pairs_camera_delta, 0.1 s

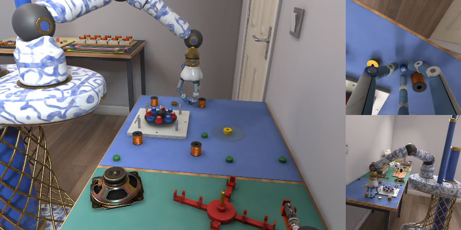R 76 -68 1169, -2 90 44, 98 9 -16, 24, tips 0 -20 146, 17 10 147, -17 10 146. Base. Camera 471, 1 -90 -44

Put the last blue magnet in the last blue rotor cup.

position x=+0 y=+3 z=+2 rotation rx=+0.1 ry=+0.0 rz=-0.1 grip=-7 thumb thumb_x=+0 thumb_y=+4 thumb_z=+0 index index_x=-4 index_y=-2 index_z=+0 middle middle_x=+4 middle_y=-2 middle_z=+0 | base forward=+0 left=+0 turn_left=+0.0
